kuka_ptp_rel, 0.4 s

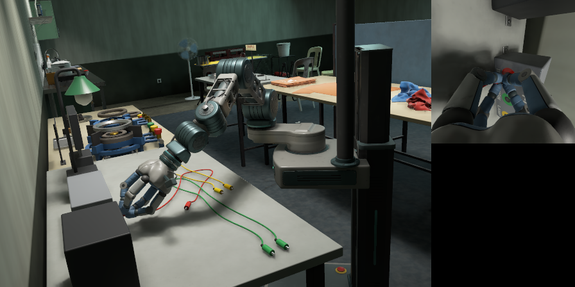R joints 12 -89 49 77 32 9 68, 531 528 60, 64 45 -62, 77 -32 56, 5, tips 0 -12 156, 8 0 154, 0 11 155, -17 0 156. Torso joints 541. Base. Camera 62 1387 502, 23 -93 -29, -97 -21 -10

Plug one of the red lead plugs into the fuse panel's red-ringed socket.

PTP_REL {A1 0.90, A2 -2.71, A3 -1.29, A4 2.21, A5 1.30, A6 -0.32, A7 1.41}
GRIP(0.0)
SET_index({index_x -1.2, index_y 0.0, index_z -0.2})
SET_ring({ring_x 1.9, ring_y 0.0, ring_z 0.0})
SET_base({forward 0.3, left 0.0, turn_left -0.05})
